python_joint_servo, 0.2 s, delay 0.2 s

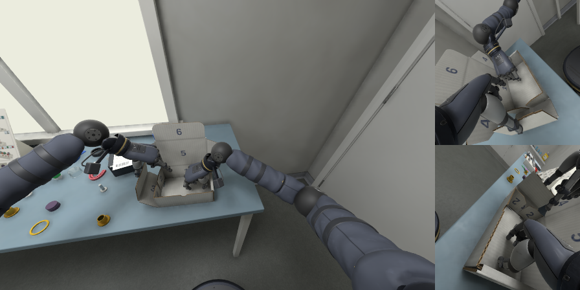R joints 51 18 -59 94 67 -72 -31, 490 44 17, 8 0 -100, 2 100 0, 28, tips 14 16 124, 15 75 125, 6 44 73, -10 40 65, -21 39 58. L joints 66 57 -60 106 99 -70 -42, 498 189 129, 11 1 -99, -11 99 0, 69, tips 15 10 124, 15 -104 124, 7 -43 74, -10 -40 63, -22 -40 56. Torso joints 630. Base. Camera 131 -9 551, 76 -8 -65, -10 -99 0
right.servo_j([0.889, 0.317, -1.022, 1.639, 1.174, -1.254, -0.536])
right.gripper.move(0.028)
right.move_thumb(0.014, 0.016, 0.124)
right.move_index(0.015, 0.075, 0.125)
right.move_middle(0.006, 0.044, 0.073)
right.move_ring(-0.010, 0.040, 0.065)
right.move_little(-0.021, 0.039, 0.058)
left.servo_j([1.152, 0.989, -1.049, 1.848, 1.731, -1.228, -0.737])
left.gripper.move(0.069)
left.move_thumb(0.015, 0.010, 0.124)
left.move_index(0.015, -0.104, 0.124)
left.move_middle(0.007, -0.043, 0.074)
left.move_ring(-0.010, -0.040, 0.063)
left.move_little(-0.022, -0.040, 0.056)
torso.move(0.630)
base.move(0.000, 0.000, 0.000)

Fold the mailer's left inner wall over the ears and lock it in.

right.servo_j([0.882, 0.314, -1.036, 1.615, 1.164, -1.255, -0.545])
right.gripper.move(0.030)
right.move_thumb(0.015, 0.016, 0.124)
right.move_index(0.015, 0.077, 0.125)
right.move_ring(-0.010, 0.041, 0.064)
left.servo_j([1.156, 0.984, -1.049, 1.838, 1.733, -1.233, -0.739])
left.gripper.move(0.068)
left.move_thumb(0.015, 0.008, 0.124)
left.move_index(0.015, -0.102, 0.125)
left.move_middle(0.007, -0.044, 0.075)
left.move_ring(-0.010, -0.040, 0.066)
left.move_little(-0.021, -0.039, 0.059)
